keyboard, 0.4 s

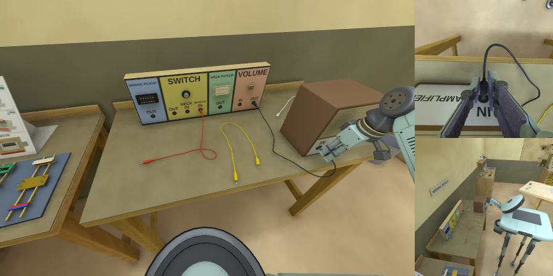R 443 422 345, -6 98 20, -97 -1 -26, 14. Base. Head -2 45. Camera 485, 0 70 71, 100 0 0

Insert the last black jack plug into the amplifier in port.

> a3 w11 i1 x14 B 0 0 -0.1
